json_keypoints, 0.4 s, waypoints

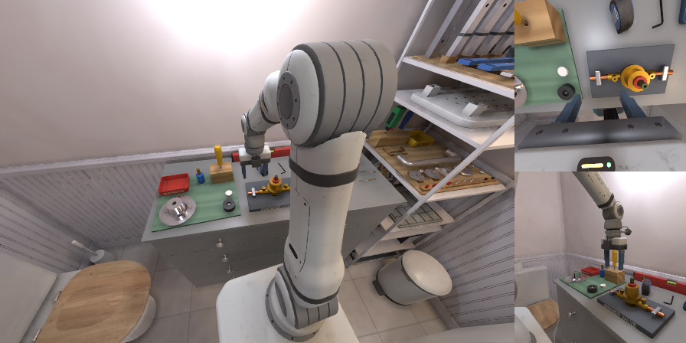R 478 0 161, 0 0 -100, -11 -99 0, 72. Base. Camera 2 127 664, 68 -20 -70, -28 -96 0
{"arm": {"points": [478.1, -0.1, 281.1, 482.9, 46.1, 161.2, 473.0, -45.3, 160.9]}, "base": [0.0, 0.0, 0.000]}

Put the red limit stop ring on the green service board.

{"arm": {"points": [473.5, -92.6, 280.1, 478.4, -47.5, 159.9, 467.7, -138.7, 160.3]}, "base": [0.1, 0.0, -0.001]}
